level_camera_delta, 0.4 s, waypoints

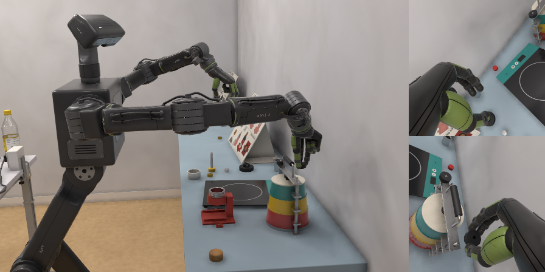R 281 427 1261, 1 100 0, 50 -1 86, 21, tips 16 28 124, 24 63 126, 6 64 126, -11 43 56, -22 42 51. L 72 323 1744, 0 100 1, -96 0 28, 35, tips 15 -22 125, 24 -71 125, 6 -71 125, -10 -41 66, -21 -39 59. Base. Camera 664, -1 26 97, 100 3 0

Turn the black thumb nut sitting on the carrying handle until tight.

R489526498501500502486t503522493i498487495m500490496r501499500l500500500 L501501500500500500499t500501500i500501500r500500500l500500500 B500500501
